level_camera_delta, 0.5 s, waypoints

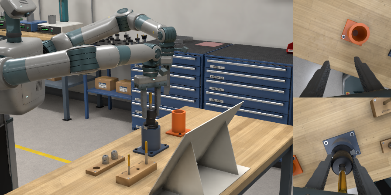R 11 631 1922, 0 100 0, -88 0 -47, 48. L 88 604 2192, 0 100 0, -10 0 -99, 58. Camera 792, 0 28 96, 100 1 0

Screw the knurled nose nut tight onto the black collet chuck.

R499500501500639500490 L500500500500500500500
